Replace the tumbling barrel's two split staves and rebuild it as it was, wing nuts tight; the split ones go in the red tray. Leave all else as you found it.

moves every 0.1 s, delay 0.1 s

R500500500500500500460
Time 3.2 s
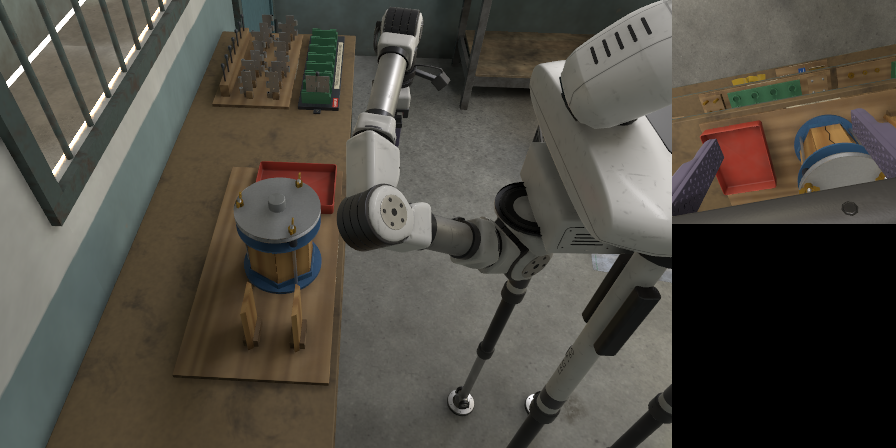C547 R528668466500600500497500400110e513643383

R495500500500500500460
R487500500500500500460
R474505500500500500460
R461512501500501500460
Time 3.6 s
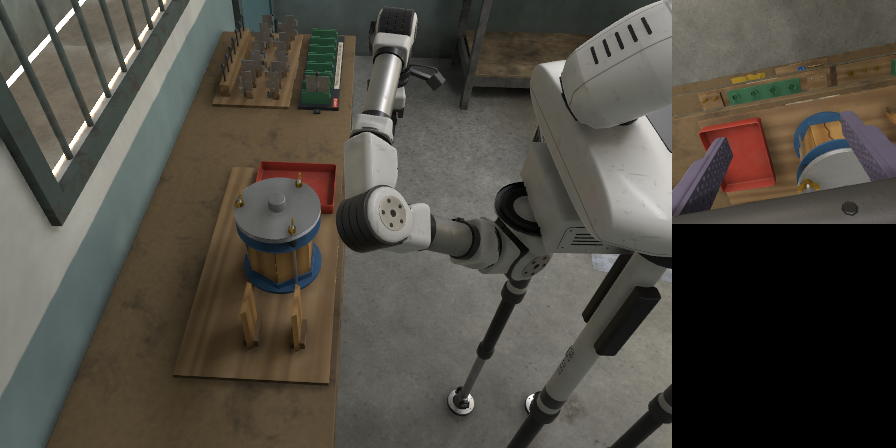C547 R523669466500600500497500400079e512645383

R452519501
R448523501500501500500
R447526500
R447528500500502501500e493516499
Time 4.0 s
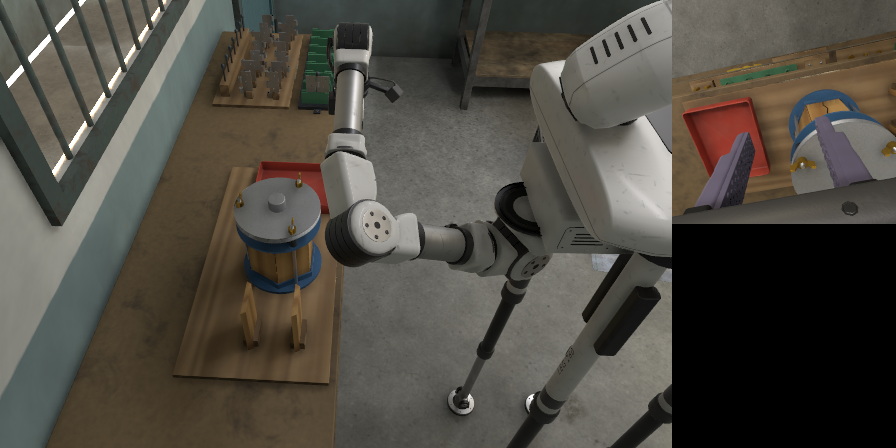C547 R502678466501600500496500400053e507654383

R449529500e499504498
R452529500500501501500e499503500
R462525500
R474521501
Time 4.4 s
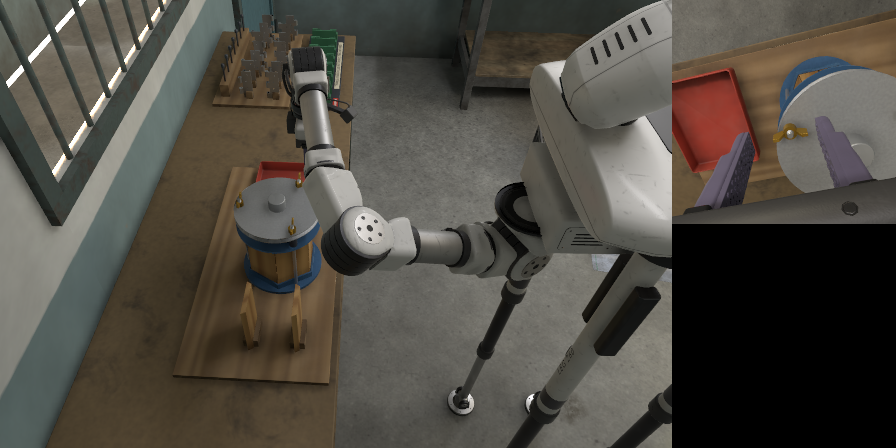C547 R483689466501600500494500400053e506657383

R486514500
hold
hold
R500501501
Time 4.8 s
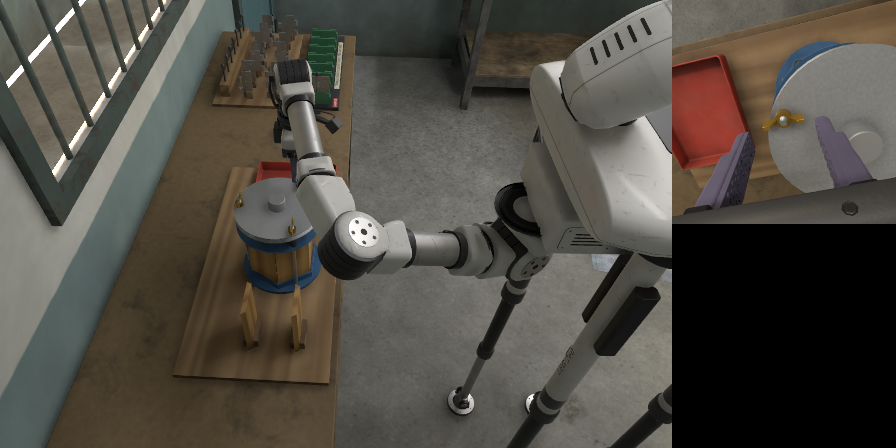C547 R480693466500600500494500400053e505659383

R500509501500501500500
R500517500
R499521500
R499518500
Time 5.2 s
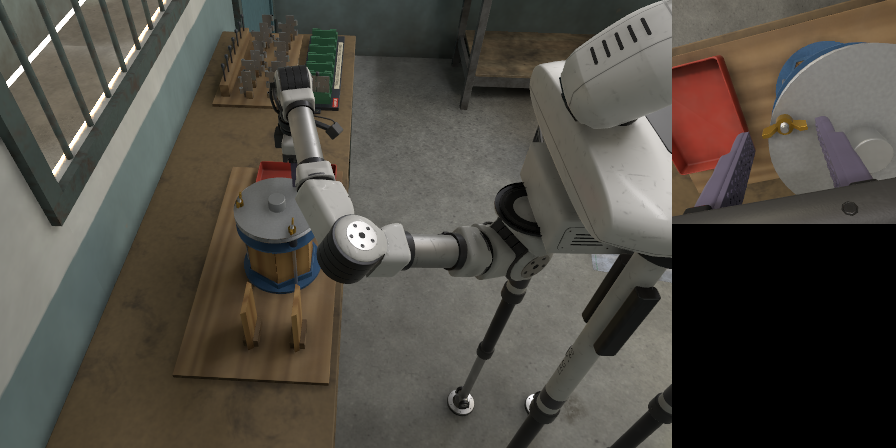C547 R479699466500600500493500400053e504662382

R500511500
R500504500
hold
R500500500500500500460
R500500500500500500460
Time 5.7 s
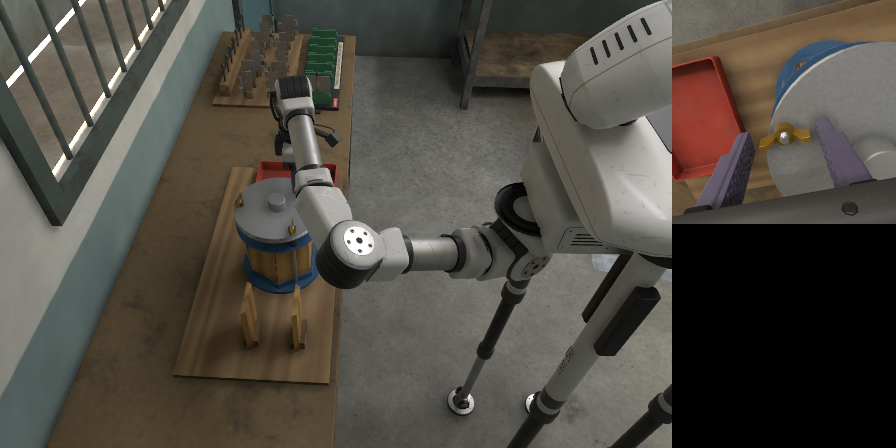C547 R479702466500600500493500400053e504664382

R500500500500500500460
hold
hold
R500500500500500500460
hold
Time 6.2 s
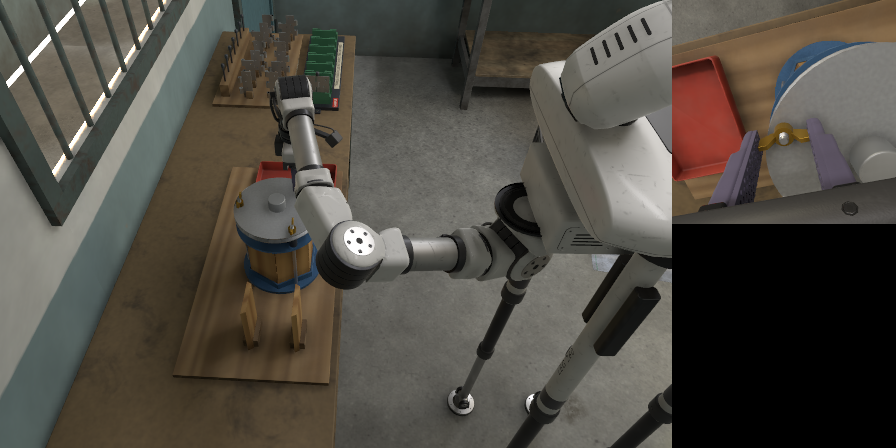C547 R479702466500600500493500400039e504664382

hold
R500499501500477501500
R500499501500454501500
R500499501500442500500
R500499501500445500500
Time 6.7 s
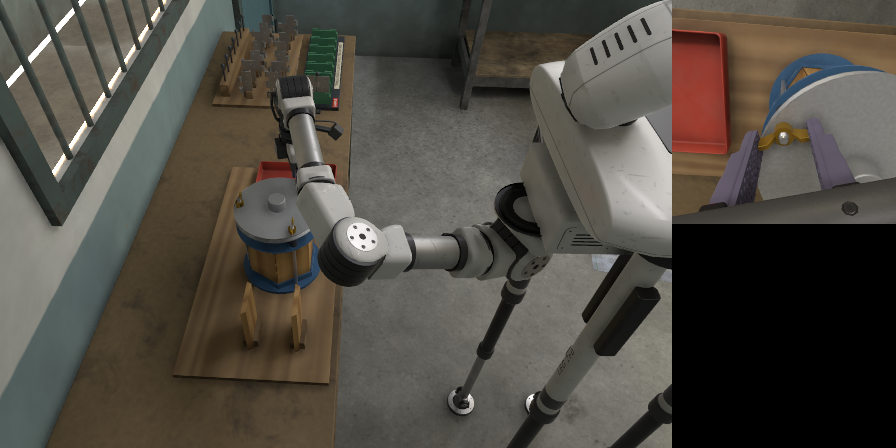C547 R479702466500600500543500410039e506660382

R500499501500465500500
R500499501500486500500
hold
hold
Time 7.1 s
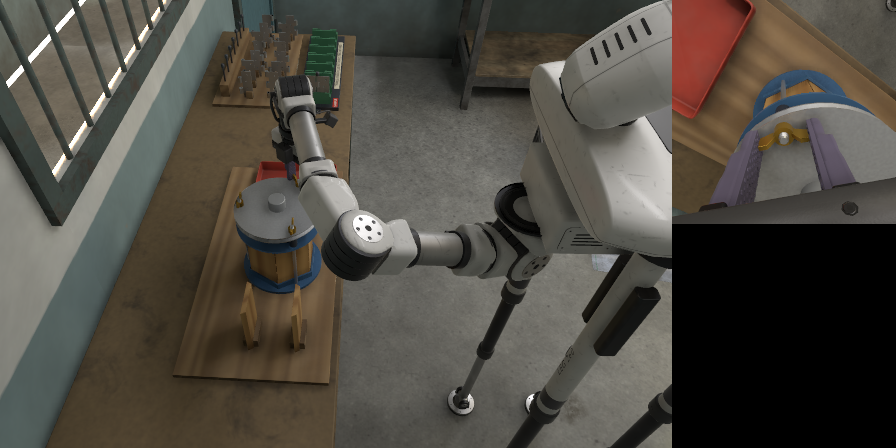C547 R479702466500600500569500428039e507657381

R500499501500501500511
hold
hold
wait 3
R499500499
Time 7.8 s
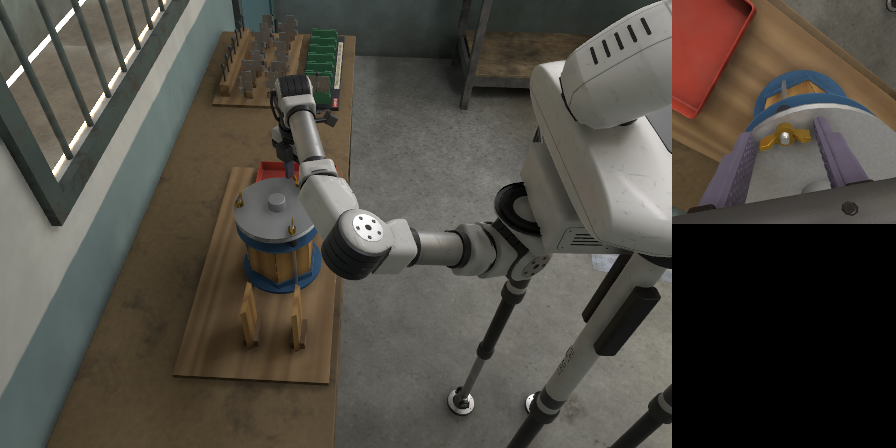C547 R479701466500600500569500428050e507657382

R494498495
R488496491
R486497498
R489499507
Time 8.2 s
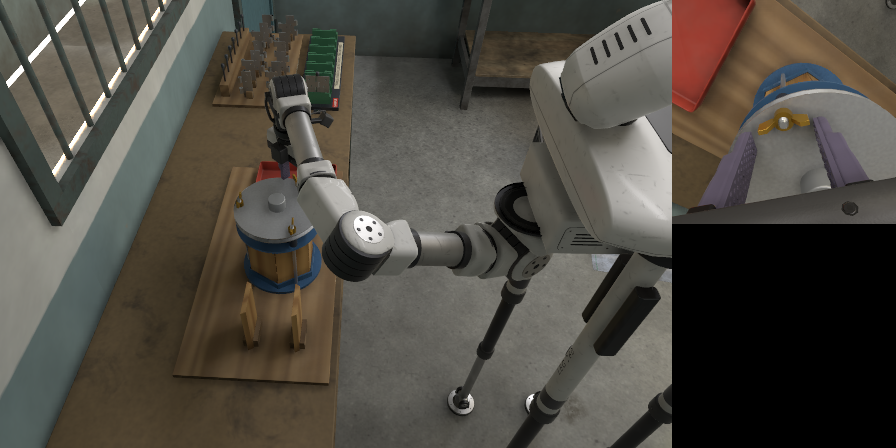C547 R475700465500600500569500428050e507657381

R501500513500502500500
R513500513500504500500
R516500516500505500500
R513500520500506500500
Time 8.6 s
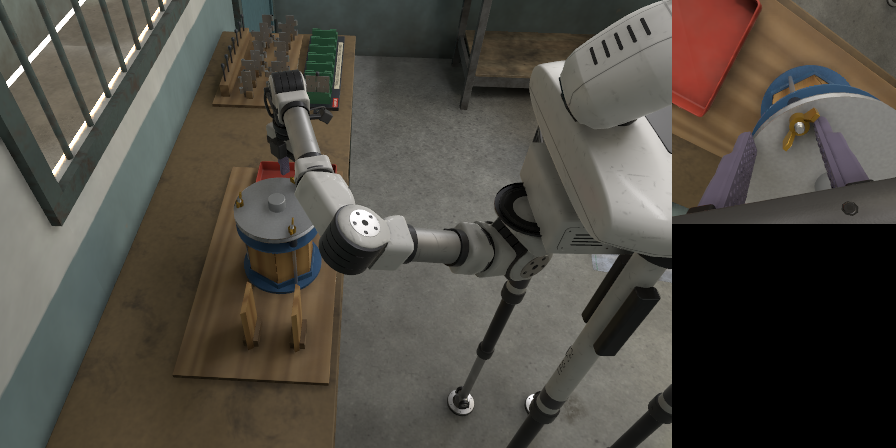C547 R478700470500600500566500424050e505657385

R504500521500506500500
R496500517501506500500
R488500511501506500500
R483500504500507500500
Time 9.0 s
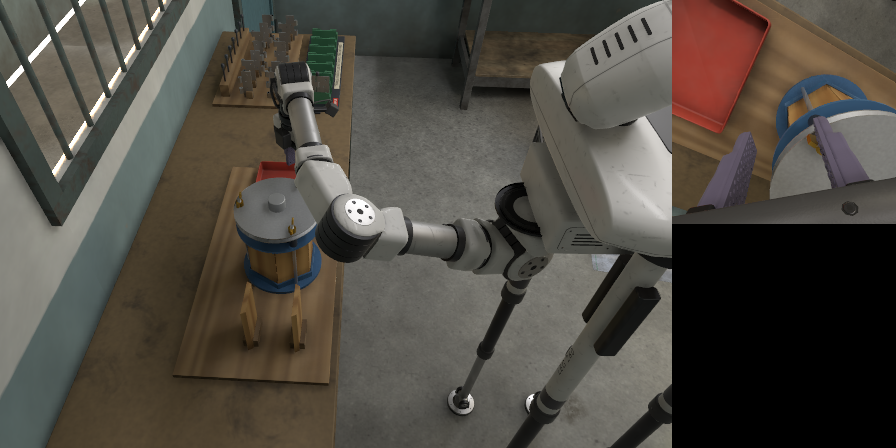C547 R478700477500600500558500419050e504658392

R481500496500507500500
R483500489500507500500
R488500483500506501500
R495500481500506501500
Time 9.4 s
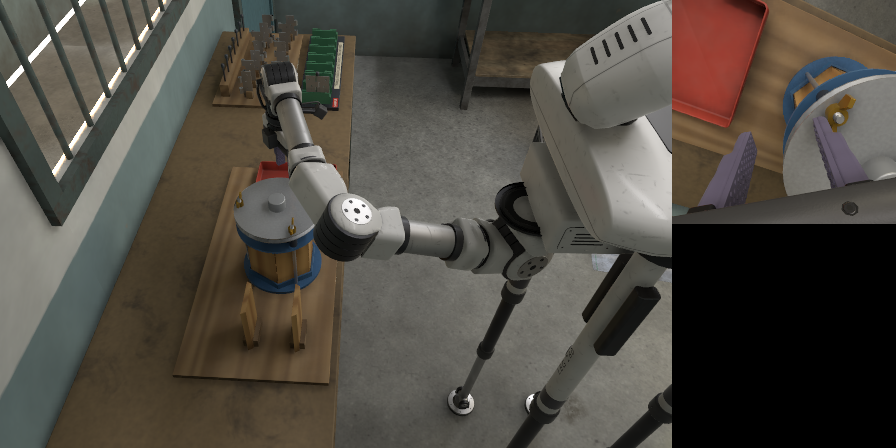C547 R471700474500600500550500414050e503659391

R505500484500507500500
R513500488500507500500
R520500494500507500500
R523499502500507500500
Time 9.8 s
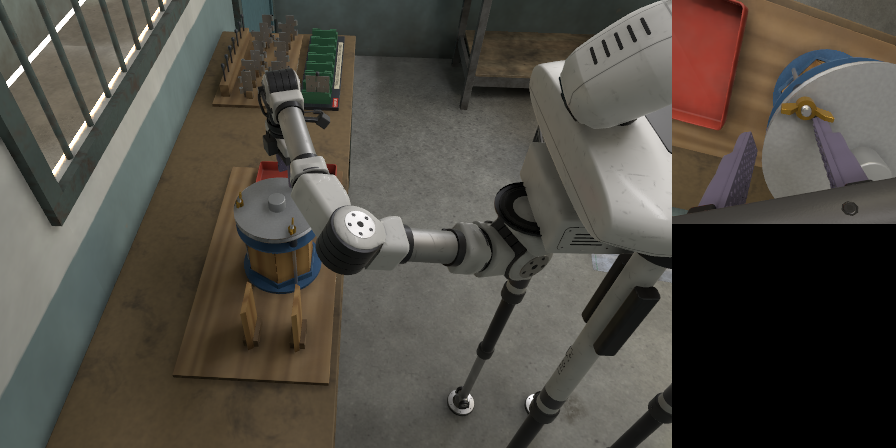C547 R475700469499600501542501409049e505659385

R522499510499507500500
R517499516499506500500
R508500519500506499500
R500500518500506499500
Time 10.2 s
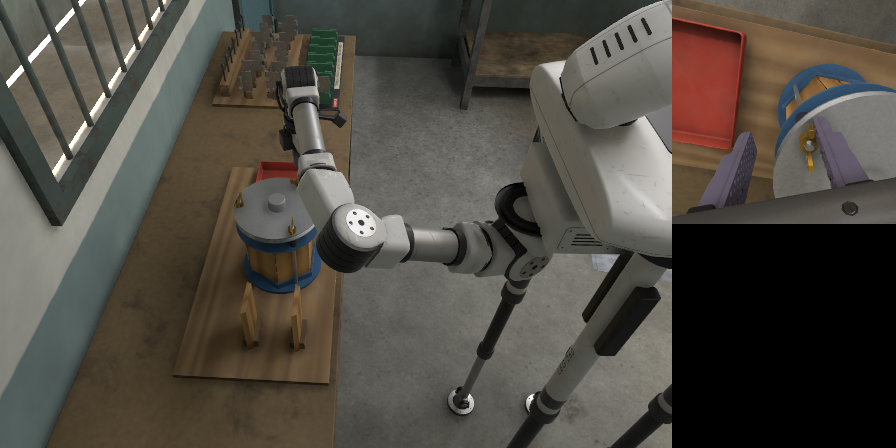C547 R482700474500600499533500406051e504659388

R491500514501506500500
R485500509500507500500
R481500501500507500500
R480500494500507500500
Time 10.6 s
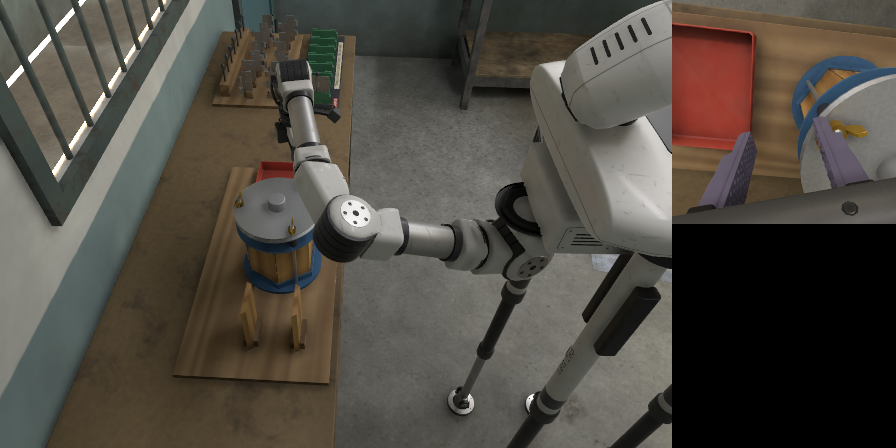C547 R477700478500600500524500403050e502660393

R484500487500506500500
R491501484500506500500
R501500484500506501500
R510500485500507501500
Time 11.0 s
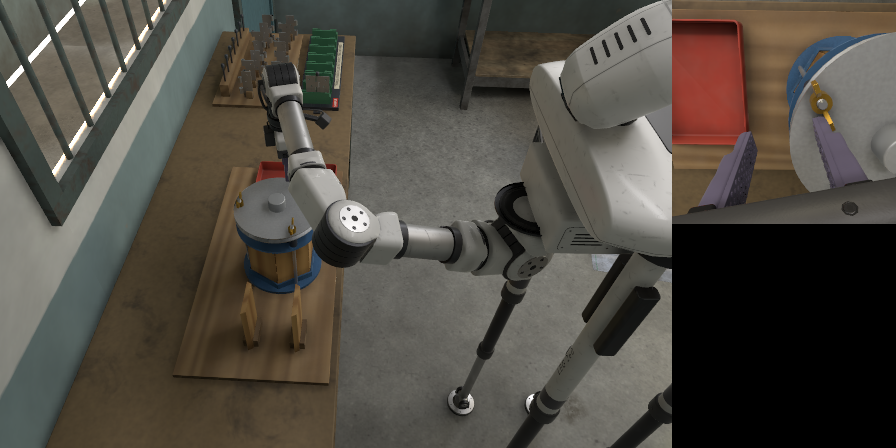C547 R473700473500600500515500401049e503661389

R518500489500507500500
R522499495500506500500
R524499503499506500500
R521499510499507499500
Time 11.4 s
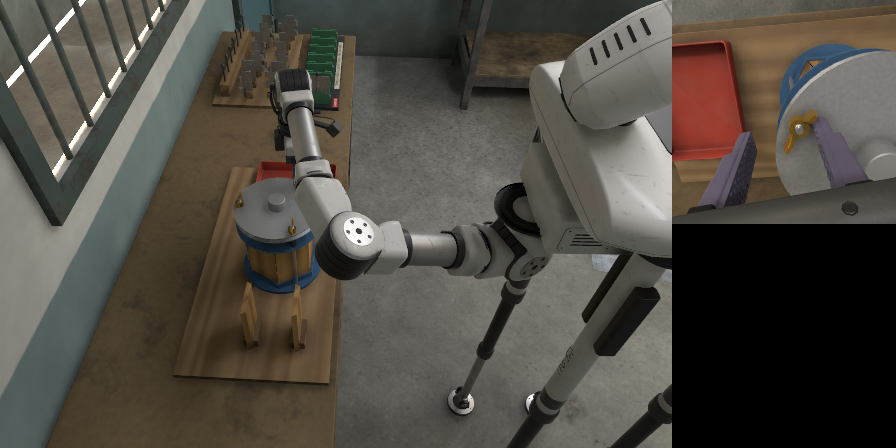C547 R481699470499600500506500400050e504661385

R514500515500507499500
R504500517500506499500
R495500516500506500500
R487500514501507500500
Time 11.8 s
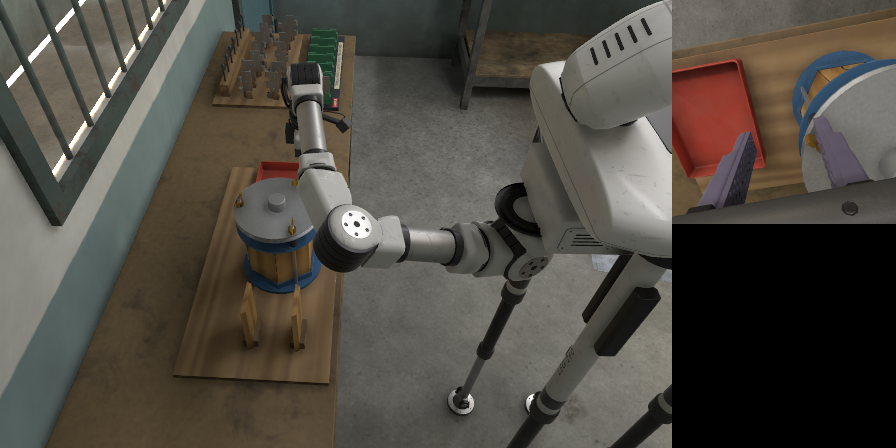C547 R484699476500600499496499400050e503661390

R482500507501507500500
R480500500500506500500
R482500492500506500500
R488500487500507500500
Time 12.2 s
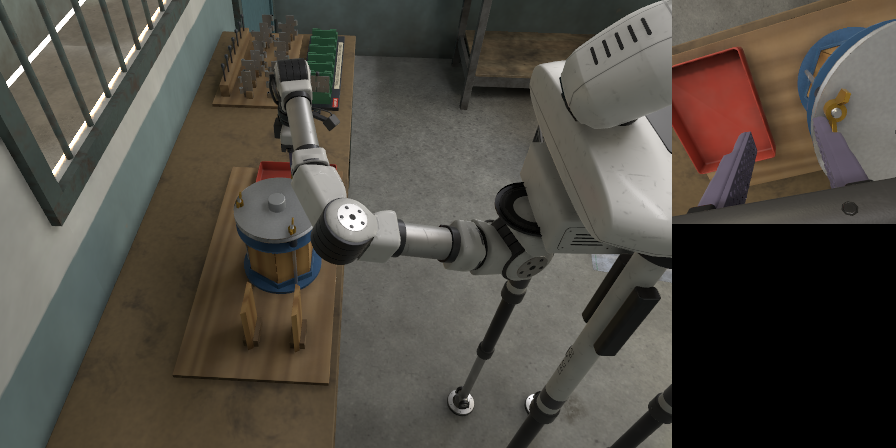C547 R477699477500600500487500401050e502662393

R497500483500507500500
R506500482500506501500
R514500484500506501500
R521500489500507500500
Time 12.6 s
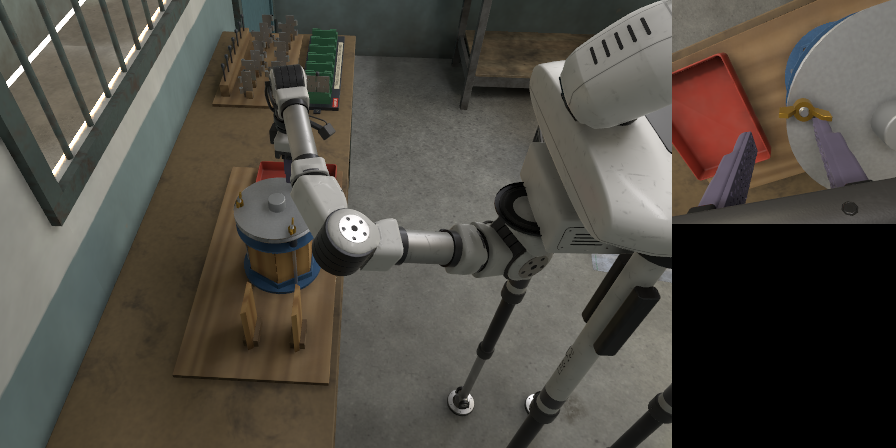C547 R478699470499600500478500403049e503663386

R524500497499507499500
R522499504499506500500
R516499511500506500500
R508500515500506499500
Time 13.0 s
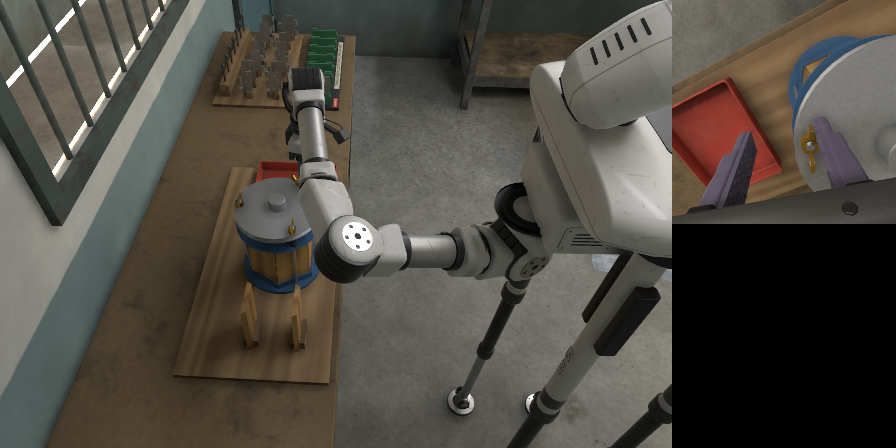C547 R486699471499600500469499405051e503663385

R500500518500507499500
R491500517500507500500
R484500512501507500500
R480500506501506500500
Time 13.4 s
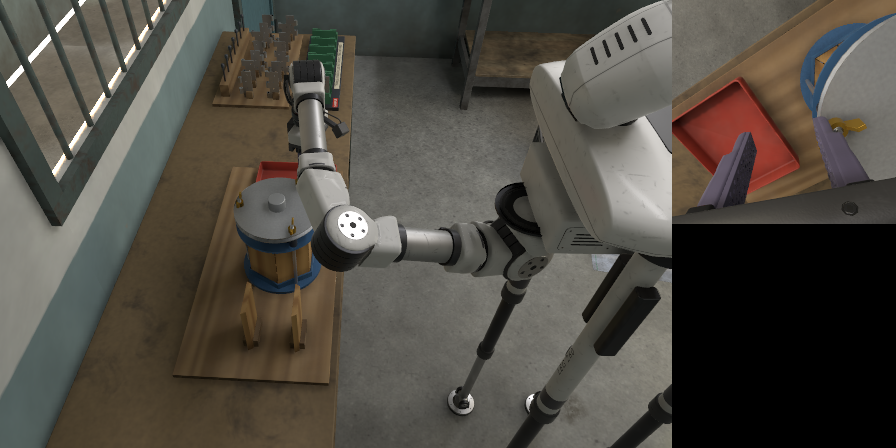C547 R484699477500600500459500409050e502664392

R481500498500506500500
R486500491500507500500e503493494
R493500484500507501500e508486484
R499500480500506501500e508489480
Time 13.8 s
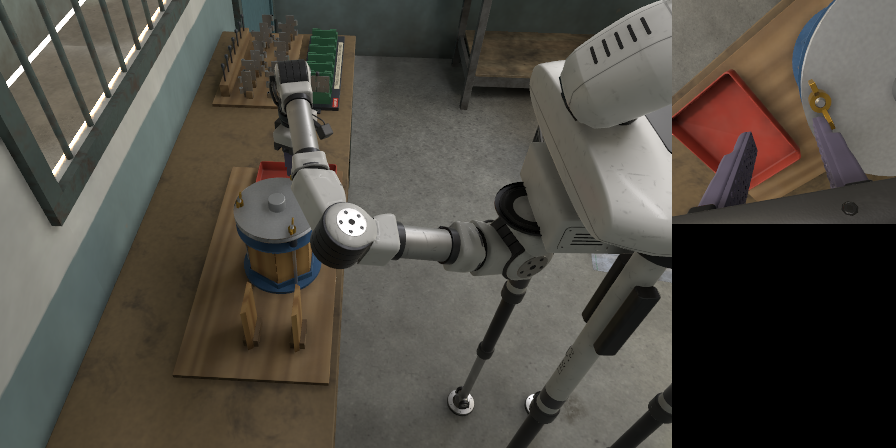C547 R478699475500600500451500413049e502661390

R497500481
R495500484
R498501489500501500500
R503502492
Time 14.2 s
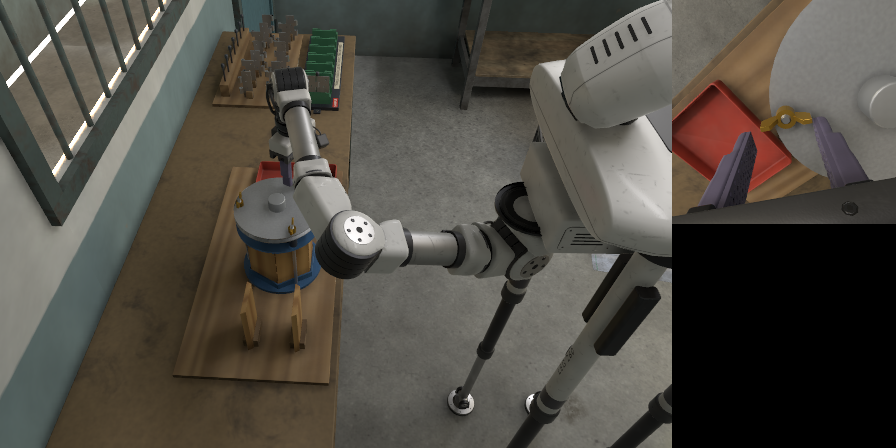C547 R477699468500600500448500414050e504661384

R506503495
R506503497
hold
hold
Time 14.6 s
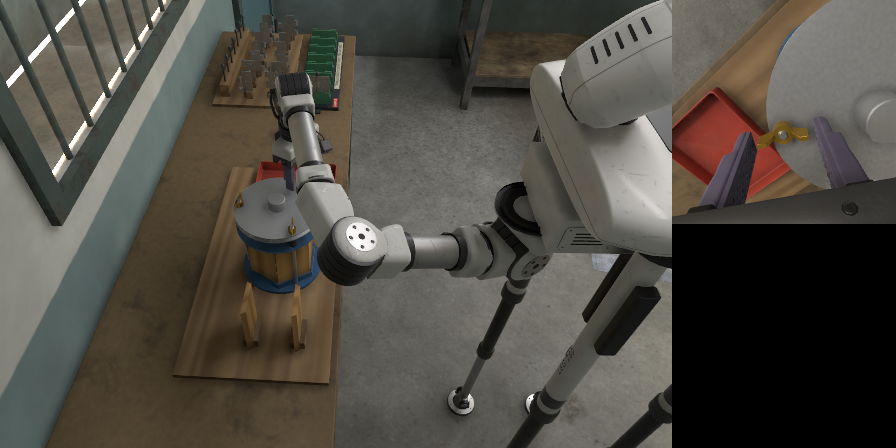C547 R479700466500600500448500415050e505661382

hold
R500500500500500500460
R500500500500500500460
R500500500500500500460
hold
R500500500500500500490
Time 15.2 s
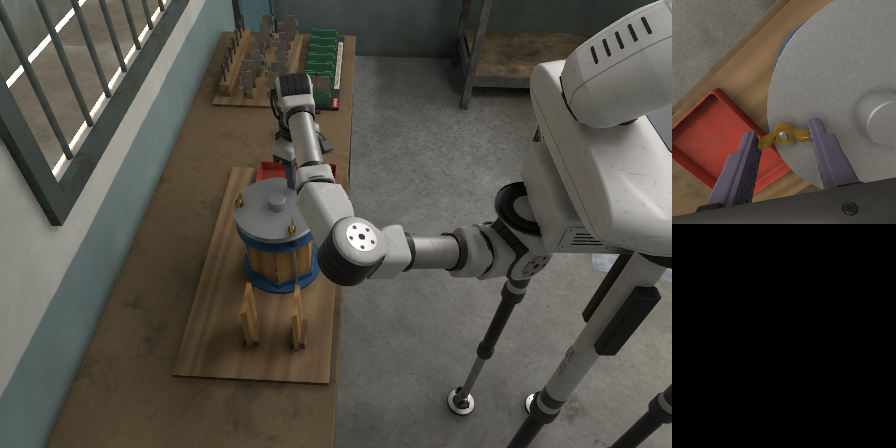C547 R479700466500600500448500415039e505661382

R500500500500500500490
R500500500500487500490
R500500500500465500500
R500500500500449500500
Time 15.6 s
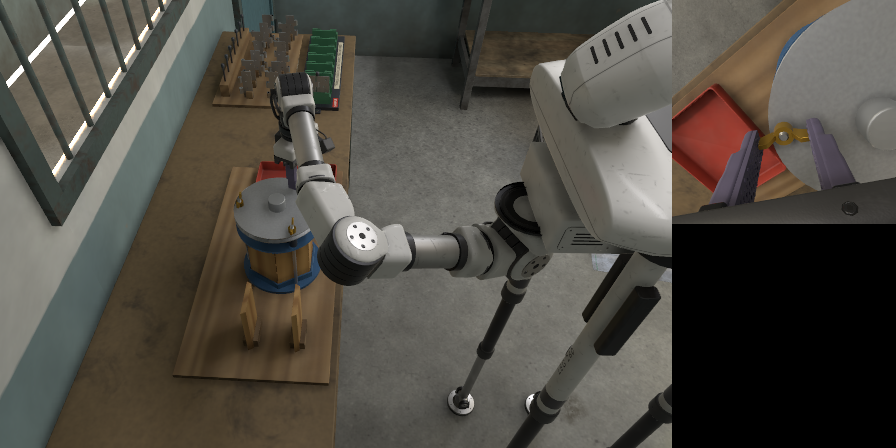C547 R479700466500600500468500405039e505660382

R500500500500443500500
R500500500500455500500
R500500500500477500500
hold
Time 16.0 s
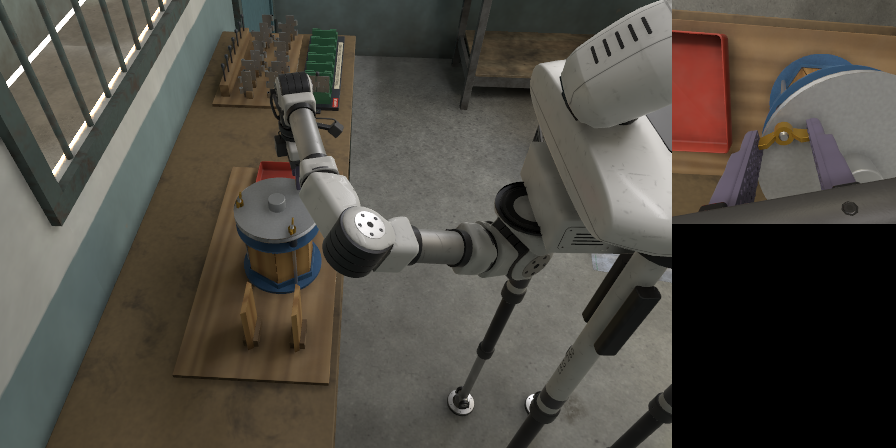C547 R479700466500600500528500404039e507655382

hold
R500490500
R499479499
R493471491
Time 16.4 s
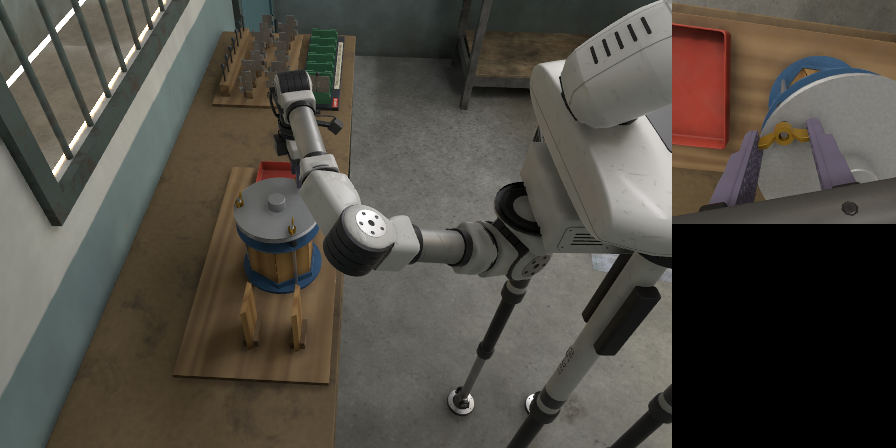C547 R479696466500600500528500404039e508653382

R485469482500499500500
R474474469
R466482460500498500500
R461492454500497500500
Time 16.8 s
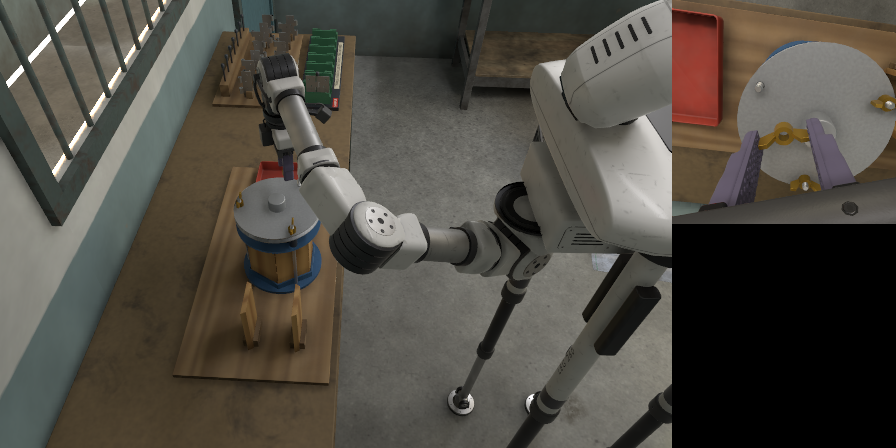C547 R469685455500600500530500405039e511651378

R460499454500497500500
R460506453499497500500
R461511454499496501500
R462516455500496501500
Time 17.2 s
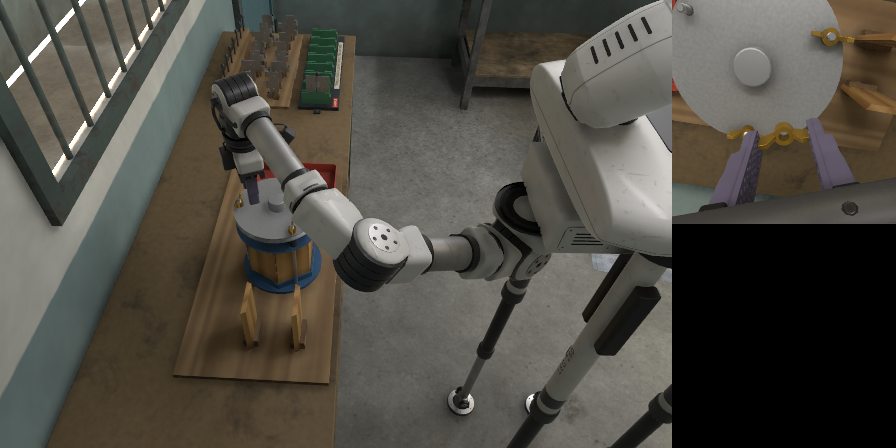C547 R453687435500600500534500406039e512654372

R463521457500496500500
R464528459500495500500
R466534462499495501500
R469539465499496501500
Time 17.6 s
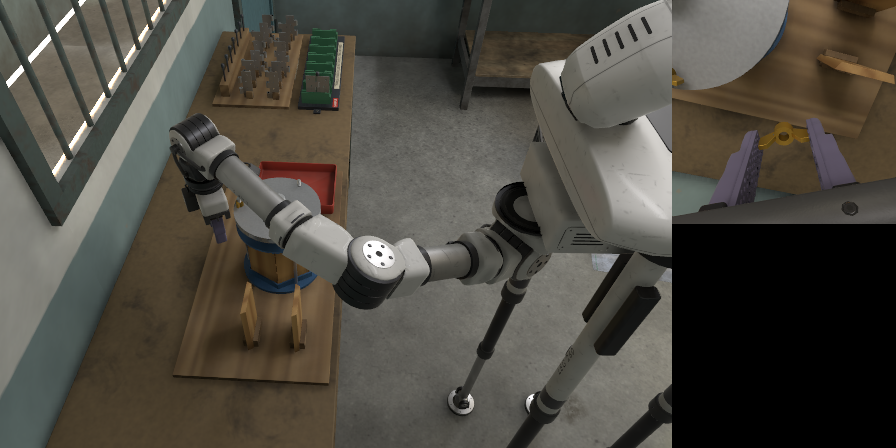C547 R438698418500600500541500409039e510661369

R472544468500496500500
R475549472500496500500
R479553477500497501500
R483556482499497501500
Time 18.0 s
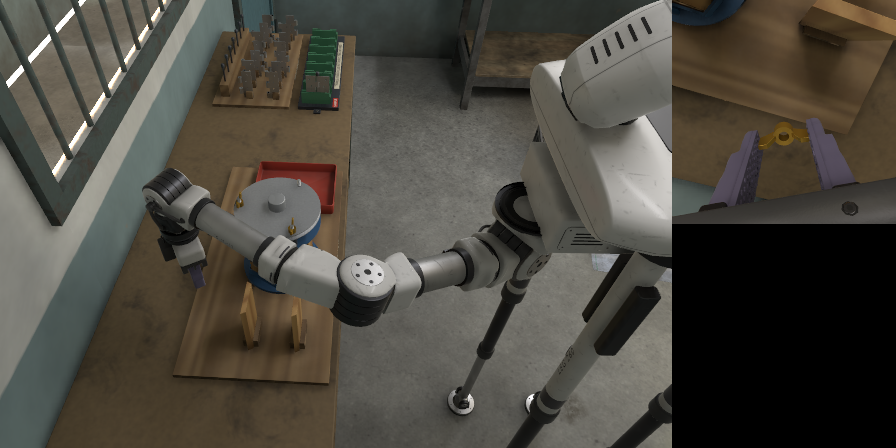C547 R427717406500600500545500411039e508672368

R487558486499497501500
R491556491
R495552495500499500500
R498540497
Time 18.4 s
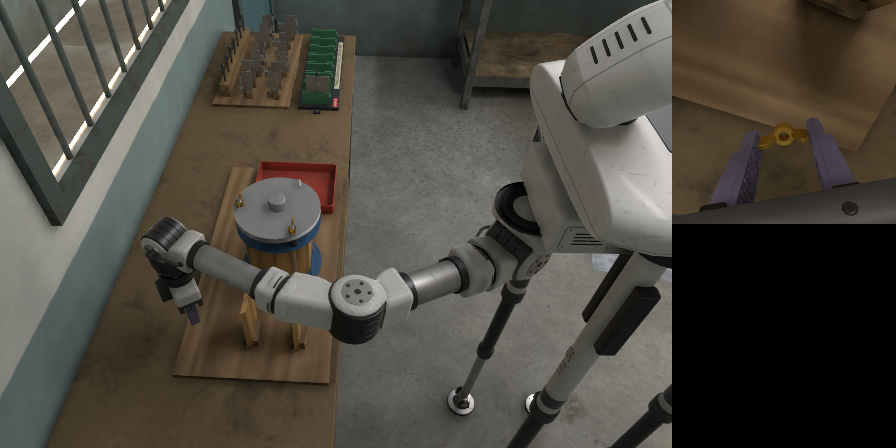C547 R423741401500600500548500412039e506683367

R499528499
R500518499
R500513500
R500508501
